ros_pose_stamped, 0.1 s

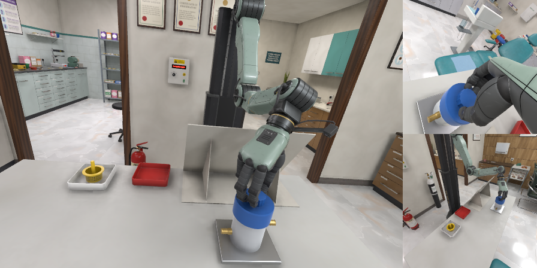R 695 -57 161, -1 0 -100, 62 -78 -1, 39, tips 19 27 148, 31 84 150, 7 85 149, -14 49 73. Base. Camera 1063 -243 445, -93 9 -35, 5 99 10
pose: {position: {x: 0.6952, y: -0.0573, z: 0.1615}, orientation: {x: -0.945, y: -0.328, z: 0.003, w: 0.002}}
gripper: {position: 0.0386}
thumb: {thumb_x: 0.0193, thumb_y: 0.0267, thumb_z: 0.1485}
index: {index_x: 0.0312, index_y: 0.0840, index_z: 0.1497}
middle: {middle_x: 0.0075, middle_y: 0.0849, middle_z: 0.1494}
ring: {ring_x: -0.0135, ring_y: 0.0486, ring_z: 0.0725}
base: {forward: 0.0000, left: 0.0000, turn_left: 0.000}

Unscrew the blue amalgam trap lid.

pose: {position: {x: 0.6957, y: -0.0571, z: 0.1613}, orientation: {x: -0.886, y: -0.464, z: 0.002, w: 0.000}}
gripper: {position: 0.0239}
thumb: {thumb_x: 0.0219, thumb_y: 0.0577, thumb_z: 0.1396}
index: {index_x: 0.0294, index_y: 0.0678, index_z: 0.1457}
middle: {middle_x: 0.0073, middle_y: 0.0693, middle_z: 0.1443}
ring: {ring_x: -0.0136, ring_y: 0.0497, ring_z: 0.0700}
